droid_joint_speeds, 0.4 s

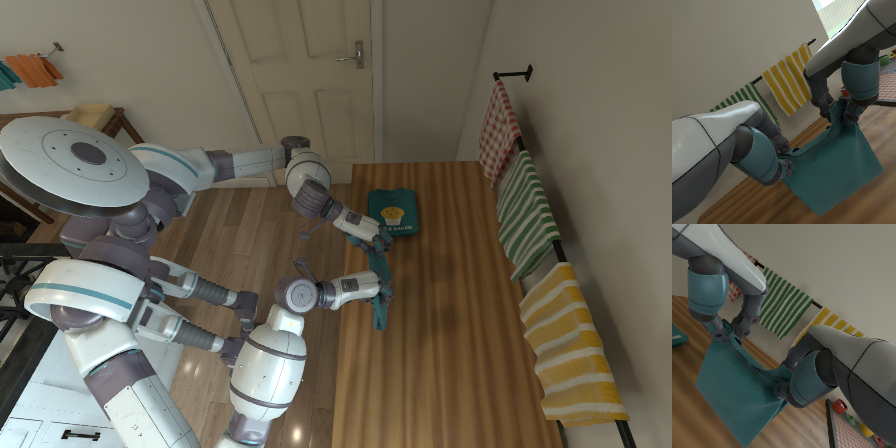R joints 89 45 -60 127 30 -75 57, 723 -65 1051, 35 10 -93, 90 24 37, 3, tips 22 45 153, 30 69 154, 5 68 154. L joints 83 43 -52 127 28 -79 53, 721 69 1059, 37 -10 -93, -90 23 -38, 3, tips 22 -43 153, 30 -66 154, 6 -67 153. Torso joints 435. Base. Camera 747 -418 1886, -15 57 -81, 99 10 -12

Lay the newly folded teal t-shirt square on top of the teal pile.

[0.00, 0.00, 0.00, 0.00, 0.00, 0.00, 0.00, 1.00, 0.000, 0.000, 0.000, 0.000, 0.000, 0.000, 0.000, 0.000, 0.000, 0.00, 0.00, 0.00, 0.00, 0.00, 0.00, 0.00, 1.00, 0.000, 0.000, 0.000, 0.000, 0.000, 0.000, 0.000, 0.000, 0.000, 0.000, -0.009, 0.064, -0.048]
